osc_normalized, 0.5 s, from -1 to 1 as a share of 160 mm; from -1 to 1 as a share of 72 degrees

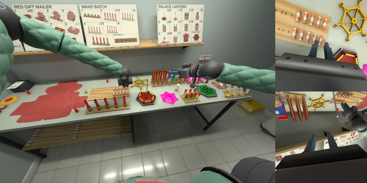R 649 -331 303, 78 46 -42, -51 86 0, 36. L 791 -7 104, 43 1 -91, 6 -100 2, 22. Base. Camera 143 -19 614, 74 -11 -67, -15 -99 0

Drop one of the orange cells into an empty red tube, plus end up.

[0.000, 0.006, 0.001, 0.000, 0.000, 0.000, 0.34, 0.077, -0.017, -0.312, 0.011, 0.002, -0.028, 0.61, 0.000, 0.000, 0.000]
